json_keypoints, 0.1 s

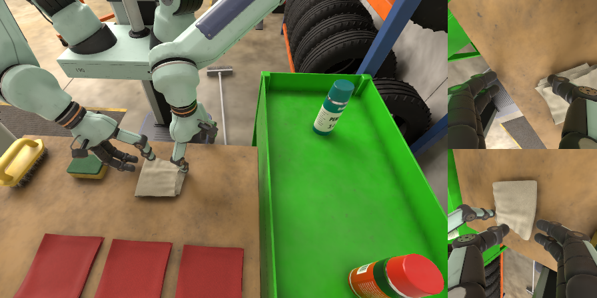R 553 160 853, -2 50 -87, 4 -87 -50, 51, tips 0 -37 176, 15 36 178, -15 36 178. L 503 312 834, -5 2 -100, 90 -42 -5, 99, tips 0 62 177, 15 -60 178, -15 -60 178. Camera 872 433 1345, -60 -6 -80, -8 100 -2
{"right": {"points": [555.2, 100.1, 956.8, 551.8, 190.5, 870.4, 554.3, 129.1, 835.1], "thumb": [0.0, -37.3, 176.4], "index": [15.2, 36.0, 178.0], "middle": [-15.2, 36.2, 178.2]}, "left": {"points": [508.6, 310.0, 953.9, 556.8, 287.2, 831.0, 449.0, 337.5, 837.1], "thumb": [0.0, 61.8, 177.0], "index": [15.2, -59.9, 178.4], "middle": [-15.2, -59.7, 178.5]}}

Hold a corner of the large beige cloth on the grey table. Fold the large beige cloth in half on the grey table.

{"right": {"points": [554.3, 104.2, 952.6, 551.0, 194.6, 866.2, 553.4, 133.4, 830.9], "thumb": [0.0, -37.7, 176.3], "index": [15.2, 35.7, 178.0], "middle": [-15.2, 35.8, 178.1]}, "left": {"points": [508.9, 309.3, 947.7, 557.6, 286.3, 824.9, 449.3, 336.9, 830.8], "thumb": [0.0, 62.2, 177.0], "index": [15.2, -60.3, 178.4], "middle": [-15.2, -60.1, 178.5]}}
